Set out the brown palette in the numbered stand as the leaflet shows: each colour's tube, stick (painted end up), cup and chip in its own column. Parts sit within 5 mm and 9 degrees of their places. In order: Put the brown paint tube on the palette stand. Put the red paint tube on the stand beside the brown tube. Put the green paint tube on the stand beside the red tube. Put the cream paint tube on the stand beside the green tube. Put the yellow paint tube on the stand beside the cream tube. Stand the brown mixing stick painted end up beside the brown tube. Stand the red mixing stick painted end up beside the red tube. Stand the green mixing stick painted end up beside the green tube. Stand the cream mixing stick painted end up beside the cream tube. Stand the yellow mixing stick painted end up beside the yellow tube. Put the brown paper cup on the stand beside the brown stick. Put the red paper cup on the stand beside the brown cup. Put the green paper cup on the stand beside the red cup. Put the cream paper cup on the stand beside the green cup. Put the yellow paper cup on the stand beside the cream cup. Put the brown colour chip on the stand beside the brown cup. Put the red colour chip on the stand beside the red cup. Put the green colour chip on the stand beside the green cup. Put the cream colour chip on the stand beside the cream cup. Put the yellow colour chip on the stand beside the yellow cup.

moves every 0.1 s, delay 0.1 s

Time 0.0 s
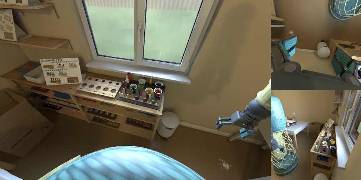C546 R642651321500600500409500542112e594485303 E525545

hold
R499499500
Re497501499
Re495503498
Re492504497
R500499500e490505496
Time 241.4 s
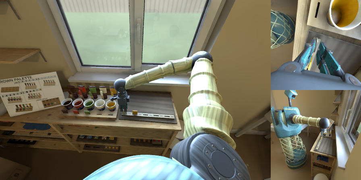C542 R479660379500600499508501600016e594567391 E463542

R499506499
R500502499
R500501500
R500500500500500500484
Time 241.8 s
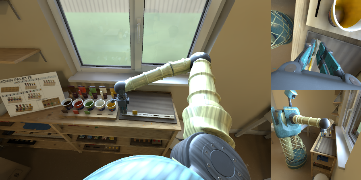C542 R479663379500600500507500600016e593568391 E463542

hold
hold
hold
hold
hold
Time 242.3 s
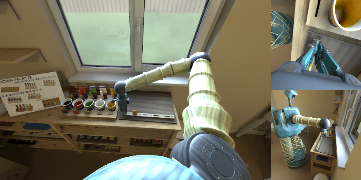C542 R479663379500600500507500600004e593568391 E463542

R500493499
R499485499
R499477500
R498471500
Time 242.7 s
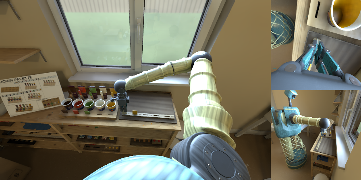C542 R479659379500600500507500600004e594567391 E463542

R492464499e498489500
R485458498e491486502
R474460498e478483507
R464466497
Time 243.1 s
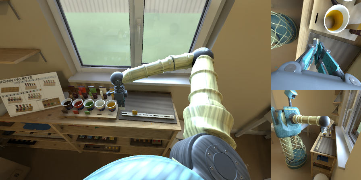C542 R475643378500600501507499600004e593561391 E463542

R455476497499499500500
R451486496
R449493496500499500500
R448500496e447496510
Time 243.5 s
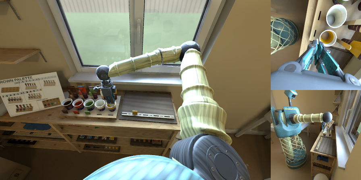C542 R458635377500600499507501600004e575555396 E463542

R449508496500498501500e449504508
R453516496
R463527497
R474535498
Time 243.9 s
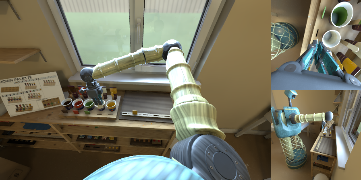C542 R435639375501600499504501600004e552555399 E463542

R487534499
R496527500
R500519500
R500512500
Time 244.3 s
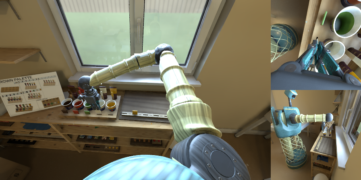C542 R429652375500600499504501600004e543560400 E463542

R500507499
R500505499
hold
hold
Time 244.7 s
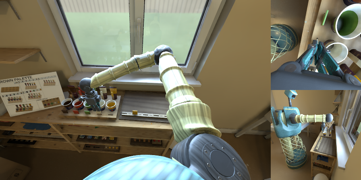C542 R429655375500600499505501600004e542562400 E463542

R500500500
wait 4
R500500500
R500502500500500499500
R499503500
R499504500500500499500
